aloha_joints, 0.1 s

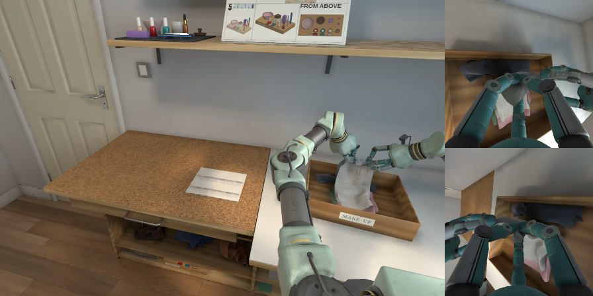R joints 88 16 -68 49 -103 70 -49, 754 -30 158, 43 64 -64, -34 -54 -77, 3, tips 0 -10 143, 8 2 144, -9 5 143. L joints 96 16 -79 49 -105 72 -51, 757 47 171, 47 -49 -74, 28 -71 65, 0, tips 0 8 148, 6 -1 148, -8 -5 150. Torso joints 221. Base. Camera -205 307 666, 85 24 -47, 28 -96 1
[1.671, 0.275, -1.378, 0.863, -1.825, 1.260, -0.887, 0.00, 0.000, 0.008, 0.148, 0.006, -0.001, 0.148, -0.008, -0.005, 0.150, 1.542, 0.285, -1.180, 0.861, -1.795, 1.227, -0.857, 0.02, 0.000, -0.010, 0.143, 0.008, 0.002, 0.144, -0.009, 0.005, 0.143, 0.221, 0.000, 0.000, 0.000]

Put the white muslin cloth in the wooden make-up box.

[1.648, 0.289, -1.380, 0.898, -1.840, 1.227, -0.857, 0.05, 0.000, -0.006, 0.140, -0.012, 0.007, 0.137, 0.014, 0.008, 0.136, 1.516, 0.300, -1.184, 0.903, -1.813, 1.192, -0.823, 0.00, 0.000, -0.006, 0.141, 0.000, 0.000, 0.139, -0.001, 0.001, 0.139, 0.221, 0.000, 0.000, 0.000]
